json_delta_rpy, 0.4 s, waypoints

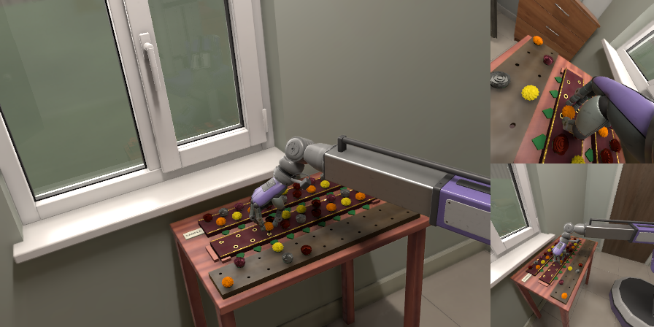R 648 530 48, 0 0 -100, 2 100 0, 20, tips 15 29 122, 24 65 123, 6 65 123, -8 29 64, -17 31 56. Camera -427 711 804, 88 -11 -46, -19 -98 -12

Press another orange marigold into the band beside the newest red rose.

{"arm": {"position": {"x": -0.8, "y": -0.5, "z": -2.0}, "grip": 0.05, "thumb": {"thumb_x": 2.0, "thumb_y": 19.1, "thumb_z": -6.5}, "index": {"index_x": -1.5, "index_y": -9.6, "index_z": -2.0}, "middle": {"middle_x": -0.4, "middle_y": -11.0, "middle_z": -4.5}, "ring": {"ring_x": -0.2, "ring_y": 0.1, "ring_z": -1.8}, "little": {"little_x": 0.5, "little_y": 0.1, "little_z": 0.9}}}
